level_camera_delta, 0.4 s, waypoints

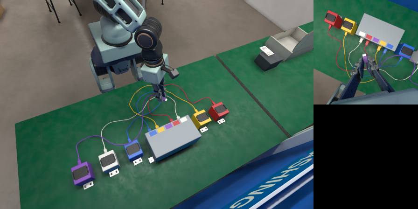R 47 569 380, 20 98 -9, -42 0 -91, 14. Base. Camera 764, 4 86 51, 100 -5 0

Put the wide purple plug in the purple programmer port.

R512561490498536500486 B500500500
